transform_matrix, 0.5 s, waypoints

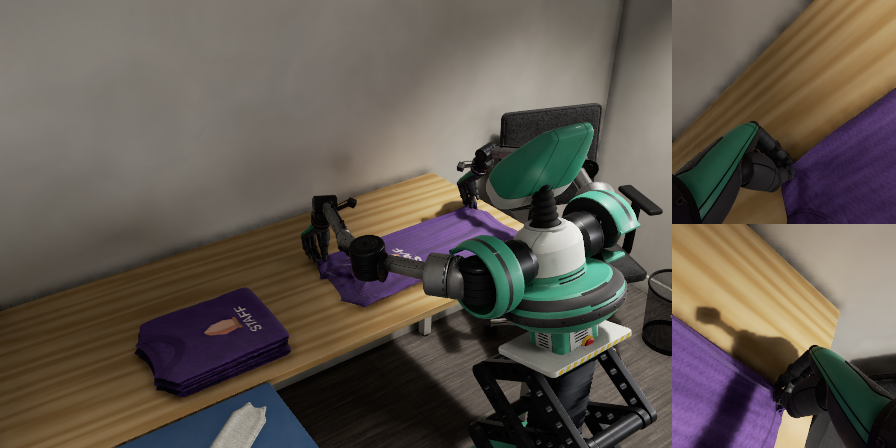R 703 -321 27, -26 1 -97, 97 -1 -26, 0, tips 16 37 125, 21 51 126, 4 47 125, -13 47 122, -28 48 109. L 715 279 25, -27 3 -96, -96 3 27, 0, tips 15 -38 125, 21 -51 126, 4 -50 126, -13 -47 122, -28 -49 110. Base. Camera -885 1182 1209, 74 -44 -50, -53 -85 -4
right matrix: 0.011 0.966 -0.260 0.703 1.000 -0.009 0.009 -0.321 0.007 -0.260 -0.966 0.027; gripper: 0.000; thumb: 0.016 0.037 0.125; index: 0.021 0.051 0.126; middle: 0.004 0.047 0.125; ring: -0.013 0.047 0.122; little: -0.028 0.048 0.109
left matrix: -0.033 -0.963 -0.269 0.715 -0.999 0.025 0.031 0.279 -0.023 0.270 -0.963 0.025; gripper: 0.000; thumb: 0.015 -0.038 0.125; index: 0.021 -0.051 0.126; middle: 0.004 -0.050 0.126; ring: -0.013 -0.047 0.122; little: -0.028 -0.049 0.110
base: 0.000 0.000 0.000

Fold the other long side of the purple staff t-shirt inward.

right matrix: 0.012 0.969 -0.246 0.709 1.000 -0.011 0.006 -0.321 0.004 -0.246 -0.969 0.023; thumb: 0.020 0.076 0.104; index: 0.019 0.029 0.115; middle: 0.005 0.037 0.120
left matrix: -0.031 -0.965 -0.259 0.721 -0.999 0.025 0.027 0.278 -0.019 0.260 -0.966 0.022; thumb: 0.021 -0.078 0.103; index: 0.019 -0.027 0.115; middle: 0.005 -0.039 0.120
